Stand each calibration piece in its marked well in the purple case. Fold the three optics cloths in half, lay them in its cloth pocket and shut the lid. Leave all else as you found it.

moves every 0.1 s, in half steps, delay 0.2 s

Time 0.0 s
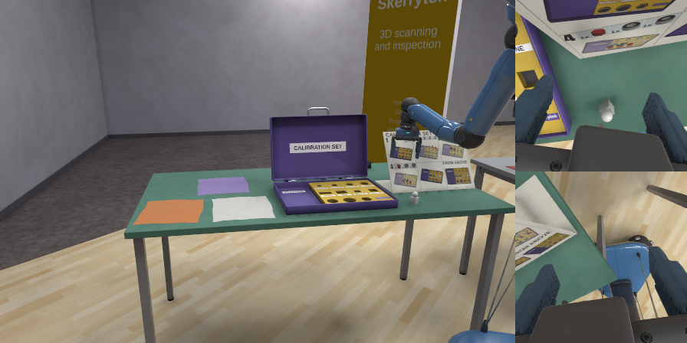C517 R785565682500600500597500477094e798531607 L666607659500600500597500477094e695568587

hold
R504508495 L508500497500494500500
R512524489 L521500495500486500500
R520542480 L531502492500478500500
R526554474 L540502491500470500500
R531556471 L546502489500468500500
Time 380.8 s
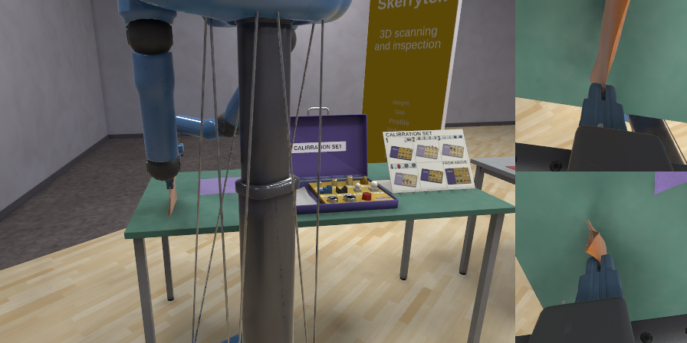C517 R407619642501600500599499513002e474557598 L414619594500600499599500513002e431573517

B481468500
B480466500
B478463500
B477460500
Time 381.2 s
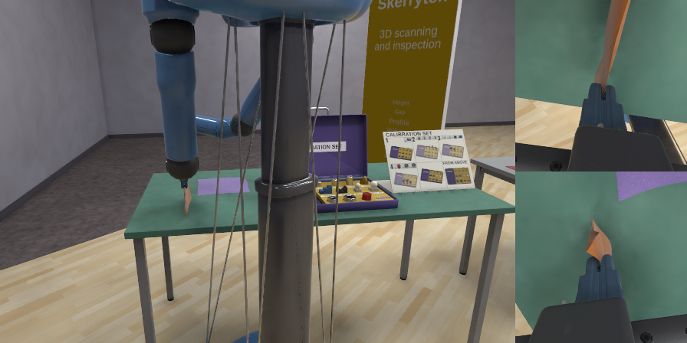C517 R422619644501600500599499513002e488557600 L428619596500600500599500513002e445573518

B475457500
B474456500
B473455500
B473454500
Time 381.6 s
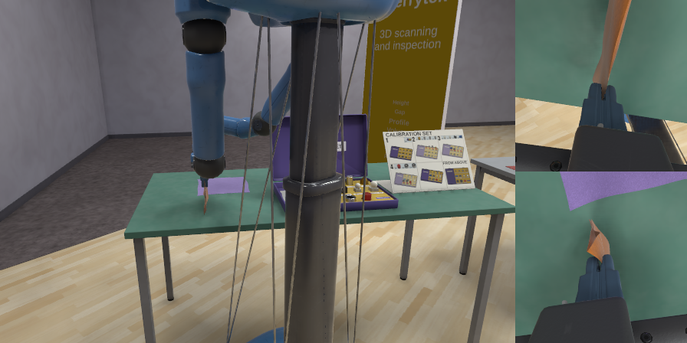C517 R442619646501600500599499513002e508557602 L449618598500600500599500513002e465573521

B473453500
B473453500
B473453500
B473454500
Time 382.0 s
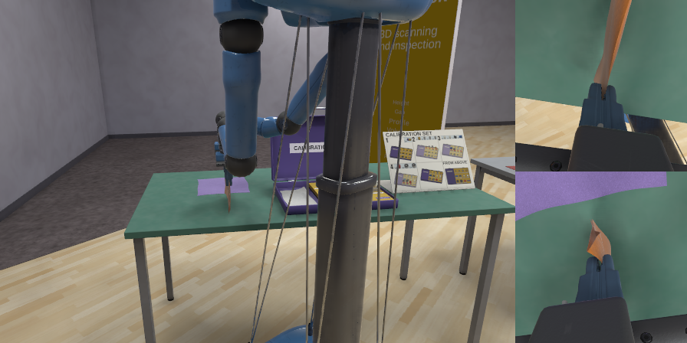C517 R466619649501600500599499513002e532557605 L472618601500600500599500513002e489573524

B474456500
B475457500
B476459500
B478461500
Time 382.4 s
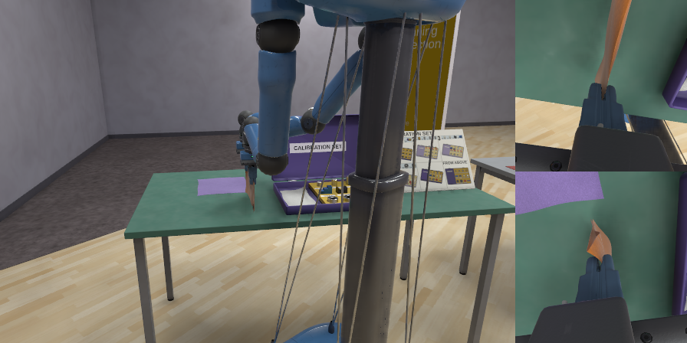C517 R490619652500600500599500513002e556557608 L496618604500600500599500513002e512573527

B480464500
B481467500
B482471500
B485475500
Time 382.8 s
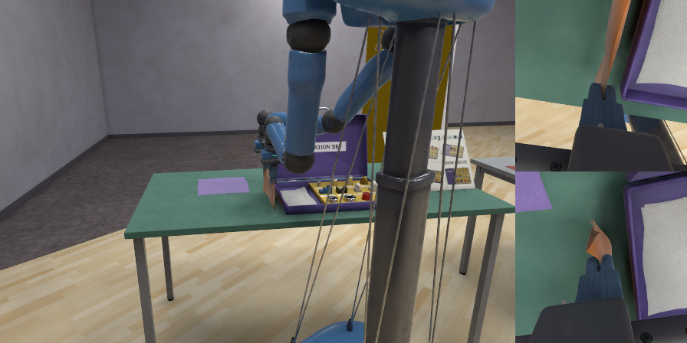C517 R510618655500600500599500513002e576557611 L516618607500600500599500513002e532573530

B488479500
B490482500
B492487500
B495491500
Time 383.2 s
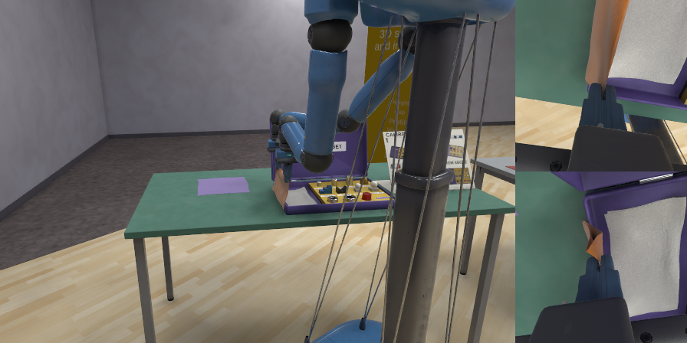C517 R523618657500600500599500513002e589557613 L530618609499600500599501513002e546573532

B498496500
hold
hold
hold
